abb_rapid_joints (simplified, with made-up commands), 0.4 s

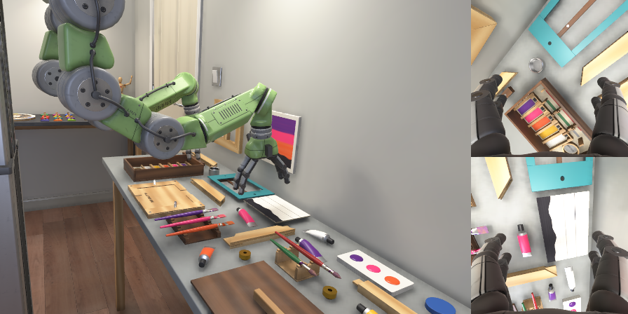R joints -6 -1 46 67 48 -128 59, 559 -133 102, 16 6 -99, 98 -11 15, 126, tips 18 -77 145, 18 76 145, -18 76 145, -18 -76 145. L joints 7 -17 56 76 43 -122 80, 531 251 121, 29 2 -96, -68 -70 -23, 126, tips 18 83 142, 18 -81 142, -18 -81 142, -18 81 142. Torso joints 744. Base. Camera -1 -916 419, 49 84 -25, 87 -49 7
T_ROB_R: MoveAbsJ [-6.3,-0.7,46.1,66.5,48.5,-128.2,59.1], v10, fine, tool0;
T_ROB_R: g_MoveTo 126.1;
T_ROB_R: Set_thumb [18.4,-76.9,144.9];
T_ROB_R: Set_index [18.4,76.1,145.1];
T_ROB_R: Set_middle [-18.4,76.2,145.1];
T_ROB_R: Set_ring [-18.4,-76.1,145.1];
T_ROB_L: MoveAbsJ [7.2,-16.5,56.1,76.2,42.8,-122.0,79.6], v10, fine, tool0;
T_ROB_L: g_MoveTo 126.1;
T_ROB_L: Set_thumb [18.4,82.7,142.0];
T_ROB_L: Set_index [18.4,-81.4,141.9];
T_ROB_L: Set_middle [-18.4,-81.4,141.9];
T_ROB_L: Set_ring [-18.4,81.3,141.9];
Set_torso [744.4];
Set_base [0.0,0.0,0.0];

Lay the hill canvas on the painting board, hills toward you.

T_ROB_R: MoveAbsJ [-6.8,21.5,33.8,45.9,44.4,-125.9,51.5], v300, fine, tool0;
T_ROB_R: Set_index [18.4,76.5,145.0];
T_ROB_R: Set_middle [-18.4,76.5,145.0];
T_ROB_R: Set_ring [-18.4,-76.5,145.0];
T_ROB_L: MoveAbsJ [-4.5,-17.7,55.2,77.8,40.7,-118.8,72.7], v300, fine, tool0;
T_ROB_L: Set_thumb [18.4,83.4,141.8];
T_ROB_L: Set_index [18.4,-82.7,141.3];
T_ROB_L: Set_middle [-18.4,-82.7,141.3];
T_ROB_L: Set_ring [-18.4,82.7,141.4];
Set_base [0.0,0.1,0.0];
